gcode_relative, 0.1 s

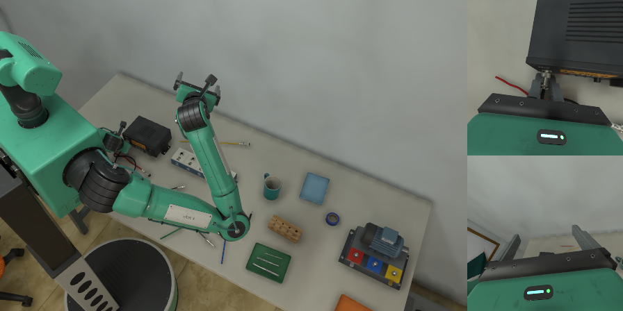R 493 -181 1518, 71 64 -31, 54 -77 -34, 110. L 417 303 846, 45 36 -81, 24 -93 -28, 17. Base. Camera -119 -868 2388, 45 39 -81, 68 -74 2

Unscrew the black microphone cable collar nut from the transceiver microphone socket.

T2 G91 G1 X0.1 Y-0.2 Z0.4 A-10.0 B-2.8 C0.2 S9.8
